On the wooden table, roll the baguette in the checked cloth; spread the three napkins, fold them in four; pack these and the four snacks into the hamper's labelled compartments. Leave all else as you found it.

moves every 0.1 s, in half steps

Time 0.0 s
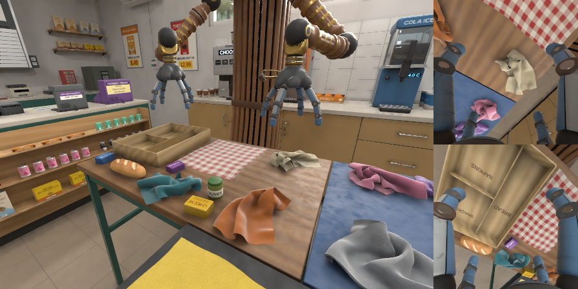C521 R446539489500600500571500430195t500390679i609500679m500609679r391500679e419476589 L567545432500600500429500570195t500610679i610500679m500390679r390500679e646479501

R500498504 L501498503
R499498504 L499498504
R496498505 L496498505 B500501501
R494500509 L493498506 B500503501
R491500511 L491498507 B500504502
R490498513500502500500 L486498507500502500500 B499505503
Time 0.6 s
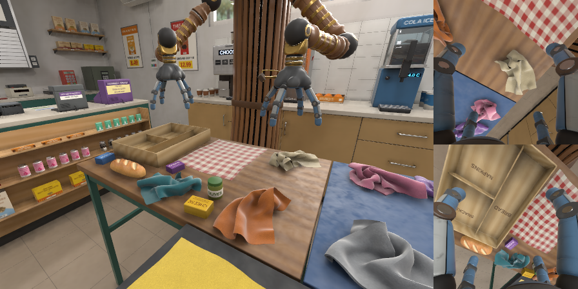C521 R446539489500600500571500430195t500390679i609500679m500609679r391500679e420476589 L567545432500600500429500570195t500610679i610500679m500390679r390500679e646479501

R487498516 L483498510 B499506504
R484498519 L480498513 B499507504
R479498520500502500500 L476498512500502500500 B499508504
R477500521 L473498513 B499509505
R476500523500502500500 L472498515500502500500 B499510505
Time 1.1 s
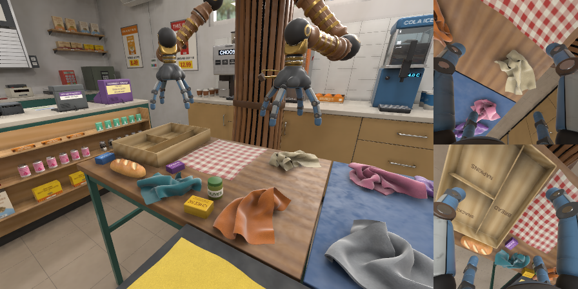C521 R446539489500600500571500430195t500390679i609500679m500609679r391500679e422477590 L567545433500600500429500570195t500610679i610500679m500390679r390500679e648481498

R475498524 L470498516500504500500e486504486 B499511506
R472498527500504500500 L465498516e485504483 B499512507
R469498529 L465498516500502500500 B499513507
R468498530500502500500 L463498517499504502500 B499513507
R468498532500504500500 L460498519 B498514508
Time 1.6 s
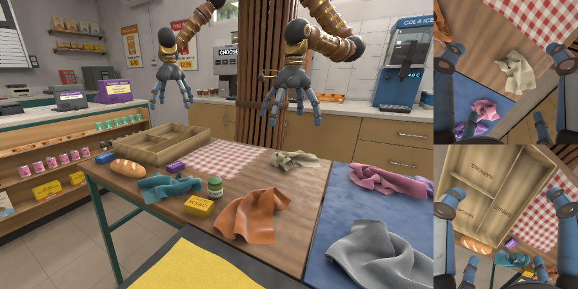C521 R446539489500600500571500430195t500390679i609500679m500609679r391500679e425478591 L566545433500600500429500571195t500610679i610500679m500390679r390500679e651483494

R464500535 L458498520498502499500 B498515508
R464498535500504500500 L457498521500504500500e473512481 B498515508
R462498534e485494531 L458498520500504500500e473510481 B498515509
R462500536502504501500 L456498519500504500500e470512484 B498516509
R462498536 L455498521500504500500e467512485 B499517509
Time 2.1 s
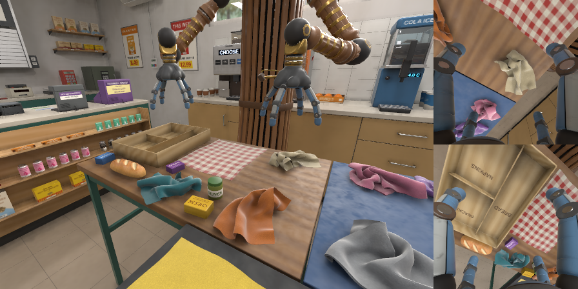C521 R446539489500600500571500429195t500390679i609500679m500609679r391500679e429478592 L566545433500600500429500571195t500610679i610500679m500390679r390500679e654487488

R462498534500504500500 L454500523500504500500e467514487 B499517509
R462500536500504500500 L454500523500504500500e467514487 B498516509
R461500538500504500500 L455498521e467514487 B498516509
R461498538500504500500 L454496523499504502500e467512487 B498517509
R462498536502504501500 L455498521e464512488 B498517509
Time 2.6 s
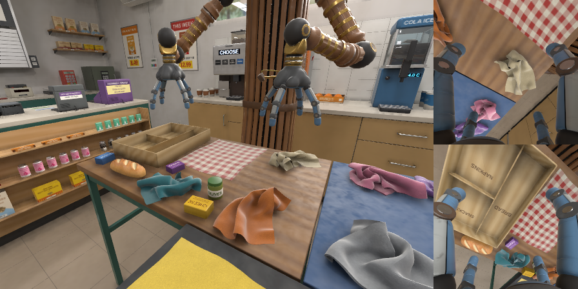C521 R446539489500600499571499429195t500390679i609500679m500609679r391500679e435477593 L566545433500600500429500571195t500610679i610500679m500390679r390500679e657490483

R464498535502504501500 L456500519500504500500e464512488 B498516509
R465498533 L458500520500504500500e464512488 B499515509
R463500533500502500500 L458498520500504500500e465512490 B499515508
R464500531500504500500 L458498518e467512491 B498515508
R468498532500504500500 L460500519498502499500 B498514508
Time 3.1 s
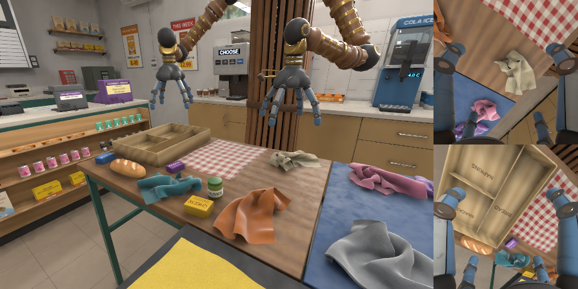C521 R446539489500600500571500429195t500390679i609500679m500609679r391500679e441476593 L566545433500600500429500570195t500610679i610500679m500390679r390500679e658493479

R470498531500504500500 L465498518498504499500 B499513508
R471498529 L467498517499504502500 B499513507
R472500526502502501500 L468500515 B498512506
R476498523 L471500514500502500500e476506490 B499511506
R478498522500502500500 L473498513500504500500 B499510506
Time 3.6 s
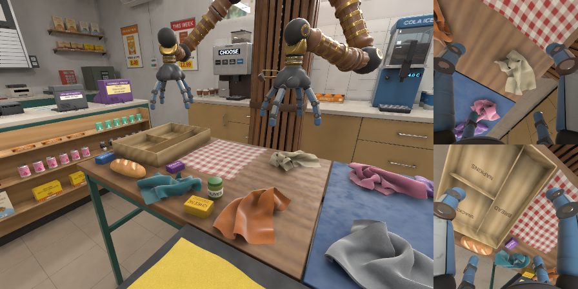C521 R446539489500600500571500430195t500390679i609500679m500609679r391500679e445475593 L566545433500600500429500570195t500610679i610500679m500390679r390500679e659496476

R479498520500504500500 L476498512 B499509505
R482498519 L478498513 B499508504
R484498517 L483498510 B500507504
R488500514 L486500507500502500500 B499506504
R491500511500502500500 L489500506 B499505503
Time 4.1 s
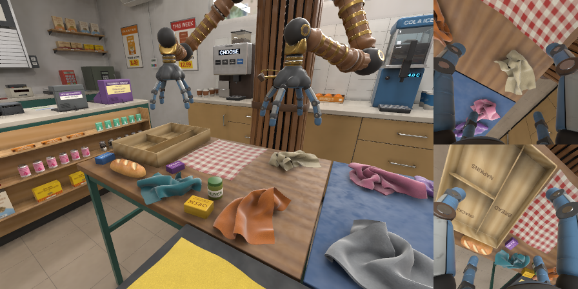C521 R446539489500600500571500430195t500390679i609500679m500609679r391500679e448475593 L567545433500600500429500570195t500610679i610500679m500390679r390500679e659497475

R494498509 L491498505 B500504502
R498496506 L494498504 B500503501
R499498504
hold
hold
